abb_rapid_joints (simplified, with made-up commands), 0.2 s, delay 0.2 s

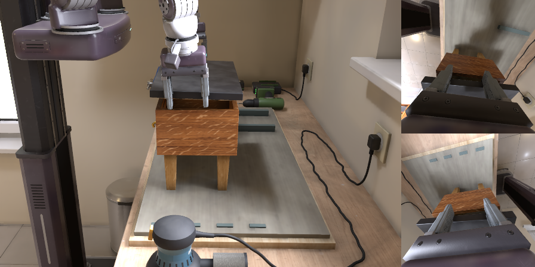R joints 39 17 40 94 18 32 -145, 356 -385 295, 7 15 -99, -100 1 -7, 70. L joints -32 11 44 100 18 18 -74, 353 -21 296, 7 -15 -99, 100 2 6, 70. Torso joints 987. Base. Camera 393 -1267 589, -1 92 -39, 100 1 1
T_ROB_R: MoveAbsJ [39.3,17.1,40.3,94.2,18.0,31.6,-144.9], v10, fine, tool0;
T_ROB_R: g_MoveTo 70.4;
T_ROB_L: MoveAbsJ [-32.1,11.0,44.4,99.6,18.0,17.9,-74.0], v10, fine, tool0;
T_ROB_L: g_MoveTo 70.0;
Set_torso [987.0];
Set_base [0.0,0.0,0.0];

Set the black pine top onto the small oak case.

T_ROB_R: MoveAbsJ [39.1,18.8,42.7,93.1,22.1,29.8,-150.4], v80, fine, tool0;
T_ROB_R: g_MoveTo 70.3;
T_ROB_L: MoveAbsJ [-32.4,11.4,48.1,97.7,23.3,14.0,-78.9], v80, fine, tool0;
T_ROB_L: g_MoveTo 69.7;
Set_base [0.1,0.1,0.0];
